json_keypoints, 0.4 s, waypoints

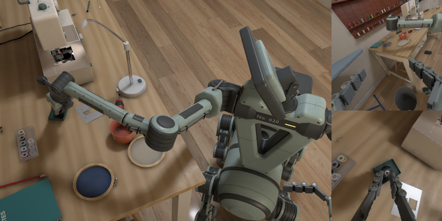R 318 -756 44, -18 -45 -87, -93 38 0, 19. L 460 47 163, 12 -95 -30, -97 -6 -22, 116. Camera 848 -111 913, -59 -24 -77, -37 93 -1
{"right": {"points": [340.4, -702.0, 148.7, 336.5, -763.3, 43.8, 300.0, -748.5, 43.9]}, "left": {"points": [445.9, 160.3, 198.9, 393.9, 42.8, 148.7, 526.5, 50.3, 178.1]}}

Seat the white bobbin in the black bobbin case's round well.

{"right": {"points": [340.1, -702.3, 139.5, 334.2, -763.0, 34.7, 302.1, -750.1, 34.7]}}
